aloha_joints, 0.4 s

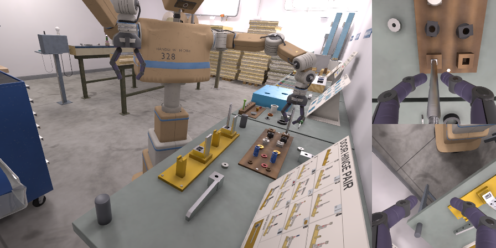R joints 142 36 -125 111 -75 37 74, 357 -290 1147, 0 0 -100, 12 99 0, 50, tips 0 -34 146, 0 33 147. L joints 98 45 -127 52 -67 23 136, 446 520 928, 0 0 -100, -82 -57 0, 20, tips 0 18 146, 0 -18 146. Torso joints 563. Base. Camera 1127 -373 1311, -83 36 -42, 36 93 8
[1.713, 0.777, -2.219, 0.907, -1.168, 0.404, 2.368, 0.16, 0.000, 0.018, 0.146, 0.000, -0.018, 0.146, 2.482, 0.621, -2.176, 1.934, -1.308, 0.646, 1.294, 0.39, 0.000, -0.034, 0.146, 0.000, 0.033, 0.147, 0.563, 0.000, 0.000, 0.000]

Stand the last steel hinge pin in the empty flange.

[1.713, 0.777, -2.219, 0.907, -1.167, 0.404, 2.368, 0.05, 0.000, 0.011, 0.146, 0.000, -0.011, 0.146, 2.482, 0.621, -2.176, 1.934, -1.308, 0.646, 1.294, 0.39, 0.000, -0.034, 0.146, 0.000, 0.033, 0.147, 0.563, 0.000, 0.000, 0.001]
